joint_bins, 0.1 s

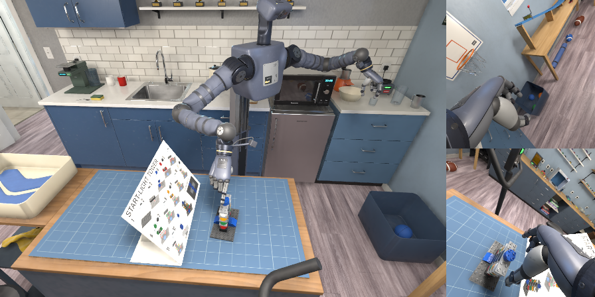R joints -18 62 22 106 33 -77 57, 430 -589 202, 2 -1 -100, 63 -78 2, 67, tips 15 -9 124, 15 102 125, 6 44 74, -10 40 66, -22 39 60. L joints 34 70 -17 118 56 -88 44, 501 400 346, 0 0 -100, -97 -25 0, 27, tips 15 -18 124, 15 -75 126, 6 -43 74, -10 -40 66, -21 -39 60. Torso joints 904. Base. Camera 887 -978 819, -63 52 -57, 64 77 -1

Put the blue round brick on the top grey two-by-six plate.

120 122 143 147 119 121 130 192 128 128 128 128 128 128 128 128 128 128 128 128 128 128 128 128 128 128 128 128 128 128 71 128 128 128 128 128 128 128 128 128 128 128 128 128 128 128 128 128 128 128
